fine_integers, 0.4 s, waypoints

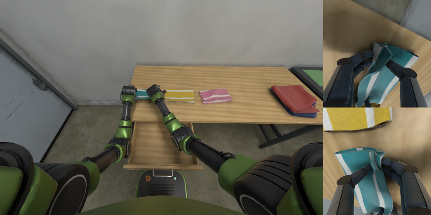R 723 50 821, 24 0 -97, -97 5 -23, 16, tips 0 -16 144, 12 18 146, -12 17 146. L 717 231 822, 24 0 -97, 94 24 23, 15, tips 0 16 145, 12 -16 146, -12 -17 146. Base. Head 0 54. Camera 107 1 1534, 58 0 -81, 0 -100 0
72349,5009,82069,-20376,21457,-2420,1597,0,-1591,14418,1151,1774,14590,-1152,1658,14590,71714,23060,82218,18137,23200,2147,1550,0,1584,14460,1152,-1624,14598,-1151,-1728,14602,0,0,0,11,9496

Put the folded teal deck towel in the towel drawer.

72770,4971,81992,-20029,21097,-3011,0,0,-795,14138,1152,1053,14409,-1151,961,14400,72119,23129,82115,17807,22784,2655,622,0,1145,14336,1152,-1130,14443,-1152,-1256,14515,-10,1,-1,-16,9500
